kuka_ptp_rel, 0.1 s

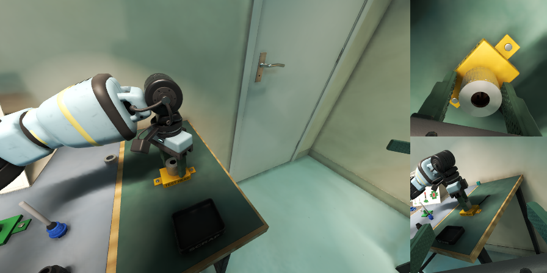R joints 40 46 50 132 -61 74 -10, 401 -335 187, 57 82 -7, 80 -57 -19, 110. L joints 135 21 -81 91 -84 102 -148, 546 71 41, -1 1 -100, 63 77 1, 52. Torso joints 199. Base. Camera 267 -4 331, 83 -4 -56, -5 -100 0

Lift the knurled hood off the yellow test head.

L: PTP_REL {A1 0.03, A2 0.01, A3 -0.04, A4 0.01, A5 0.04, A6 -0.05, A7 0.23}
L: GRIP(12.0)
